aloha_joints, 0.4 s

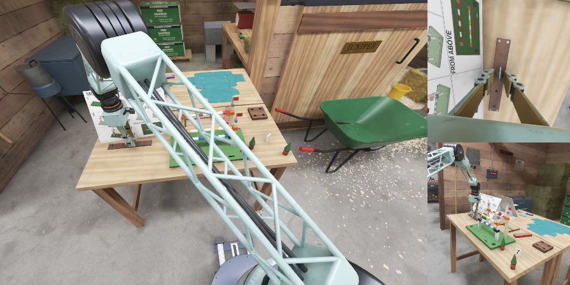R joints -47 60 70 0 50 -53, 691 716 36, 0 0 -100, -99 -17 0, 30. Torso joints 146. Base. Camera 58 213 754, 66 2 -75, 4 -100 0
[-0.824, 1.048, 1.217, 0.002, 0.881, -0.919, 0.17, 0.146, 0.000, 0.000, 0.000]

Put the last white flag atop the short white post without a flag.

[-0.824, 1.045, 1.228, 0.003, 0.863, -0.919, 0.05, 0.146, 0.000, 0.000, 0.000]
